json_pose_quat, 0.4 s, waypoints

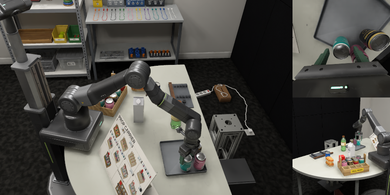R 715 -79 101, 0 0 -100, 59 80 0, 75. Base. Camera 649 -879 1184, -15 74 -65, 98 22 2
{"arm": {"position": [0.715, -0.079, 0.101], "rotation": [0.001, -0.313, -0.950, 0.001], "gripper": 0.075}, "base": [0.000, 0.000, 0.000]}

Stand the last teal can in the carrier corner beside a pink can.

{"arm": {"position": [0.715, -0.079, 0.088], "rotation": [0.002, -0.313, -0.950, 0.001], "gripper": 0.050}}
